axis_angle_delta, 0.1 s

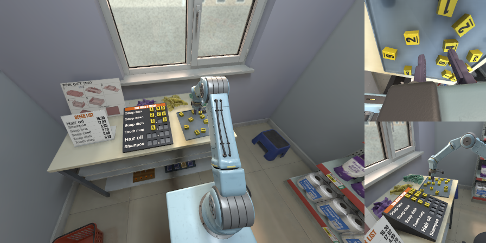R 684 -78 91, 4 0 -100, 54 -84 2, 41. Camera 18 168 732, 67 -14 -73, -21 -98 0

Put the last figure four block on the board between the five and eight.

position: 0.5 -4.1 -2.0; rotation: 0.02 0.21 -0.98 8.4
